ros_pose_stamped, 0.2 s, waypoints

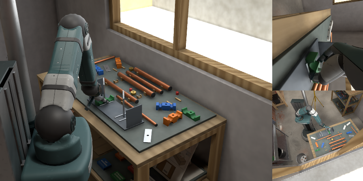R 205 599 37, 58 34 -74, -50 87 1, 14, tips 14 27 124, 15 67 125, 6 45 62. Base. Camera 209 -829 853, 10 88 -47, 99 -11 -1
pose: {position: {x: 0.2051, y: 0.5993, z: 0.0372}, orientation: {x: -0.238, y: 0.901, z: 0.099, w: 0.350}}
gripper: {position: 0.0137}
thumb: {thumb_x: 0.0141, thumb_y: 0.0273, thumb_z: 0.1237}
index: {index_x: 0.0147, index_y: 0.0672, index_z: 0.1248}
middle: {middle_x: 0.0064, middle_y: 0.0447, middle_z: 0.0623}
base: {forward: 0.0000, left: 0.0000, turn_left: 0.000}

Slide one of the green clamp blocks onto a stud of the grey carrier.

pose: {position: {x: 0.2052, y: 0.5993, z: 0.0366}, orientation: {x: -0.237, y: 0.901, z: 0.098, w: 0.351}}
gripper: {position: 0.0165}
thumb: {thumb_x: 0.0141, thumb_y: 0.0242, thumb_z: 0.1237}
index: {index_x: 0.0148, index_y: 0.0702, index_z: 0.1248}
middle: {middle_x: 0.0063, middle_y: 0.0447, middle_z: 0.0622}
